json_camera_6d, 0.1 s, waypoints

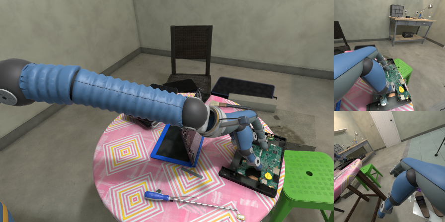R -64 539 461, 32 -5 95, 93 20 -30, 154, tips 26 -17 196, 37 167 199, 7 168 200, -22 168 194. L 303 139 659, 55 79 27, -50 57 -65, 40, tips 26 -32 198, 27 -124 200, 11 -72 102, -19 -69 90. Camera 1298, -7 -78 -62
{"right": {"position": [-0.064, 0.539, 0.461], "rotation": [0.174, -0.978, -0.112, 0.931, 0.201, -0.303], "gripper": 0.154, "thumb": [0.026, -0.017, 0.196], "index": [0.037, 0.167, 0.199], "middle": [0.007, 0.168, 0.200], "ring": [-0.022, 0.168, 0.194]}, "left": {"position": [0.303, 0.139, 0.659], "rotation": [0.670, -0.227, -0.707, -0.499, 0.568, -0.655], "gripper": 0.040, "thumb": [0.026, -0.032, 0.198], "index": [0.027, -0.124, 0.200], "middle": [0.011, -0.072, 0.102], "ring": [-0.019, -0.069, 0.090]}}

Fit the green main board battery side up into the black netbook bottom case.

{"right": {"position": [-0.064, 0.539, 0.461], "rotation": [0.174, -0.978, -0.111, 0.931, 0.200, -0.304], "gripper": 0.154, "thumb": [0.026, -0.017, 0.196], "index": [0.037, 0.167, 0.199], "middle": [0.007, 0.168, 0.200], "ring": [-0.022, 0.168, 0.194]}, "left": {"position": [0.302, 0.147, 0.664], "rotation": [0.668, -0.230, -0.708, -0.499, 0.568, -0.655], "gripper": 0.025, "thumb": [0.027, -0.046, 0.195], "index": [0.028, -0.110, 0.198], "middle": [0.011, -0.072, 0.102], "ring": [-0.019, -0.069, 0.090]}}
